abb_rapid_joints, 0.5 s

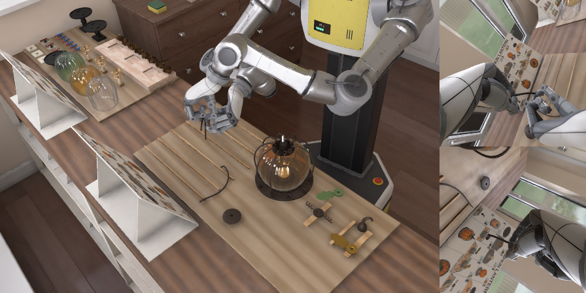R joints 43 28 -52 114 -12 -84 -19, 693 -122 1036, 73 -61 -31, 59 79 -16, 0, tips 18 43 122, 19 57 124, 7 48 69, -11 46 61. L joints 75 16 -44 83 52 -85 19, 721 -95 1093, 4 11 -99, -68 73 6, 0, tips 18 -41 122, 19 -61 124, 6 -47 80, -11 -44 72. Torso joints 737. Base. Camera 1386 620 1903, -51 -51 -69, -63 77 -10
T_ROB_R: MoveAbsJ [42.6,27.9,-51.9,114.1,-12.4,-84.3,-18.8], vmax, fine, tool0;
T_ROB_R: g_MoveTo 0.0;
T_ROB_R: Set_thumb [18.4,43.1,122.3];
T_ROB_R: Set_index [19.4,57.3,123.7];
T_ROB_R: Set_middle [7.4,48.4,69.4];
T_ROB_R: Set_ring [-11.2,45.9,61.3];
T_ROB_L: MoveAbsJ [75.2,15.5,-44.3,82.7,52.1,-85.5,19.0], vmax, fine, tool0;
T_ROB_L: g_MoveTo 0.0;
T_ROB_L: Set_thumb [18.0,-40.9,122.5];
T_ROB_L: Set_index [18.9,-61.4,123.9];
T_ROB_L: Set_middle [6.4,-47.1,79.9];
T_ROB_L: Set_ring [-10.9,-43.6,71.6];
Set_torso [737.2];
Set_base [0.0,0.0,0.0];

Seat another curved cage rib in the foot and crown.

T_ROB_R: g_MoveTo 0.1;
T_ROB_R: Set_thumb [17.4,49.1,120.4];
T_ROB_R: Set_index [20.1,53.2,121.8];
T_ROB_R: Set_middle [7.3,48.5,68.9];
T_ROB_R: Set_ring [-11.2,46.2,60.8];
T_ROB_L: Set_thumb [19.2,-51.7,118.4];
T_ROB_L: Set_index [20.8,-50.9,119.1];
T_ROB_L: Set_middle [6.4,-47.2,76.0];
T_ROB_L: Set_ring [-10.9,-43.6,68.6];
Set_base [-0.2,-0.2,0.0];
